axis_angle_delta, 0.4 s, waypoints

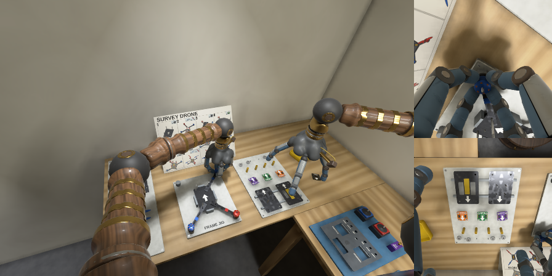R 475 -381 230, 0 0 -100, 71 71 0, 195, tips 0 -110 179, 146 0 157, 0 109 179, -146 0 157. L 682 -132 48, -1 1 -100, -23 -97 0, 22, tips 0 21 179, 22 0 179, 0 -21 179, -21 0 179. Base. Camera 116 170 852, 68 -28 -68, -33 -94 6

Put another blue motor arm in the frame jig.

right position: 0.0 0.0 0.0; thumb: 0.0 0.0 0.0; index: 0.0 0.0 0.0; middle: 0.0 0.0 0.0; ring: 0.0 0.0 0.0
left position: 0.0 0.0 -0.1; rotation: -0.30 0.89 0.34 0.1; gripper: 3.4; thumb: 0.0 0.7 0.0; index: 0.7 0.0 0.0; middle: 0.0 -0.8 0.0; ring: -0.7 0.0 0.0
base: 0.0 0.0 0.0
